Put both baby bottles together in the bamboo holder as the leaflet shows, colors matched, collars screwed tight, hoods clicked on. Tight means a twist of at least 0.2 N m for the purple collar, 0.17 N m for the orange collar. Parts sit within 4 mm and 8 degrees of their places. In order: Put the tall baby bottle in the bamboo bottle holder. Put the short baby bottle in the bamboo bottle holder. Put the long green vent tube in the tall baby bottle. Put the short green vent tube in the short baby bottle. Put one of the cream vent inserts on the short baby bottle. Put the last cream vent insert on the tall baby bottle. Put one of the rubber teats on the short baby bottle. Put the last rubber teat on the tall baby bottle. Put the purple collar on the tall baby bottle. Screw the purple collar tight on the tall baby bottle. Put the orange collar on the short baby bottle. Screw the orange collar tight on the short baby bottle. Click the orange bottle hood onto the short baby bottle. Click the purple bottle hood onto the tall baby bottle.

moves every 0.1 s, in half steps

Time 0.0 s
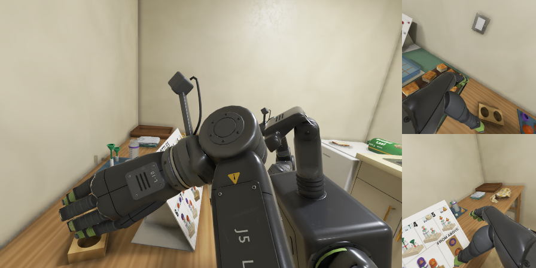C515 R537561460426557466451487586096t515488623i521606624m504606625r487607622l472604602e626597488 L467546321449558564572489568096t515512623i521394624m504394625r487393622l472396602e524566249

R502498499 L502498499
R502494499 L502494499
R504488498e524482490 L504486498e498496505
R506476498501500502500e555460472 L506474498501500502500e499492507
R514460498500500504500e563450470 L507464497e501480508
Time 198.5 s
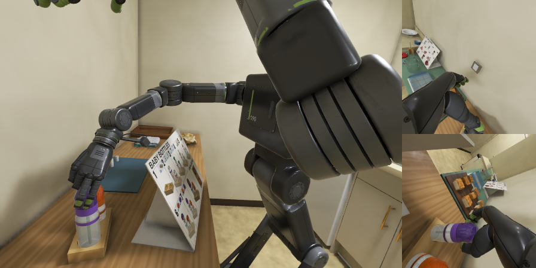C515 R432578358463592489527499404043t513518624i524575625m507576625r490543556l478542551e469513455 L457474327429558541543489590096t515512623i521394624m504394625r487393622l472396602e535507297

hold
R500520506
Rt505521496i498491499
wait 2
R502508506t503511498i500495499m500495499
R502496506t500499500i501500500m500499500e500488502
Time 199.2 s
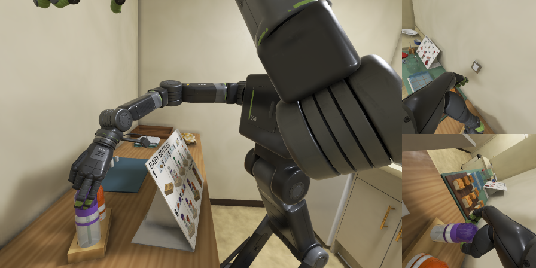C515 R432578358463592489527500404044t513516624i523575625m507575625r490543556l478542551e469513455 L457475327430558541542489590096t515512623i521394624m504394625r487393622l472396602e535507297

R500494506i500501500m500501500
R500490504t500499500i500502500m500502500
R502472504t500499500i500502500m500502500
R502448506t500498500i500503500m500503500
R502420514t501494500i500506500m500506500r500498504l500499503
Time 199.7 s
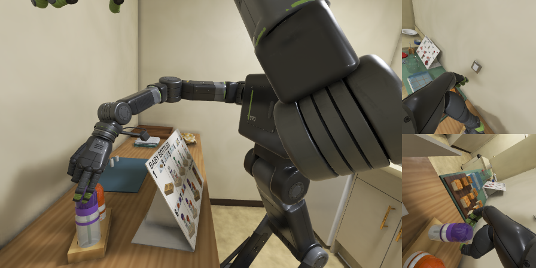C515 R432572359463593490527500404050t513514624i524579625m507579625r490543556l478542551e469509456 L456475326430558541543489590096t515512623i521394624m504394625r487393622l472396602e536507297

R502410530t501495500i500506500r500499503e496446532
R499408554r500498507l501498506
R497420576t501499500r500500504l500499503
R497434592r500500502
R497442600r500500502l500500502
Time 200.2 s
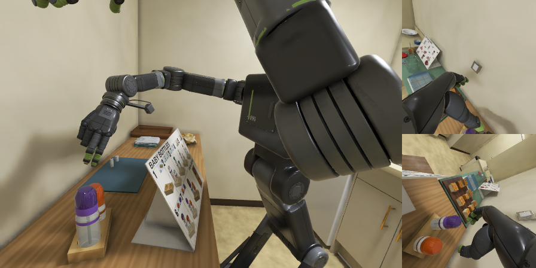C515 R431553374463592490527500404059t515509624i524584625m507583625r490541562l478540556e469498471 L456475326430558541543489590096t515512623i521394624m504394625r487393622l472396602e536507297

R495454602m500501500e511480590
R495466598e515486584
R499486580r500500502l501500502e513494564
R501502558
R500506530
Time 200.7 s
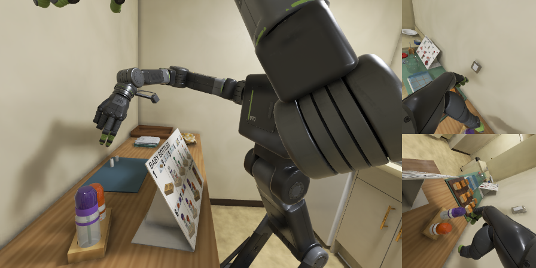C515 R431549393463592489527500404060t515509624i524584625m507584625r490541565l479539559e472495490 L456474327430558541543489590096t515512623i521394624m504394625r487393622l472396602e535507297

R500504512r500499501
hold
hold
hold
hold
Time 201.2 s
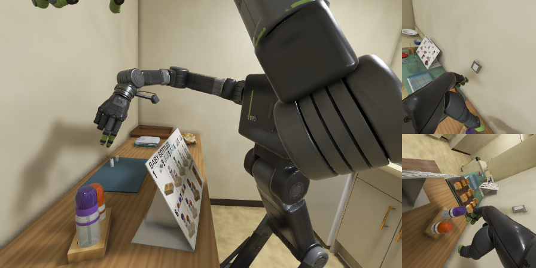C515 R431549394464593490527500404060t515509624i524584625m507584625r490540566l479539559e472496491 L456475327430558541542489590096t515512623i521394624m504394625r487393622l472396602e535507297

hold
hold
hold
hold
hold
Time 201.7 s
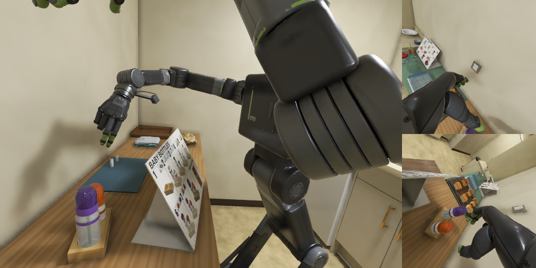C515 R431549394464593490527500404060t515509624i524584625m507584625r490540566l479539559e472495491 L456475327430558541542489590096t515512623i521394624m504394625r487393622l472396602e535507297

done
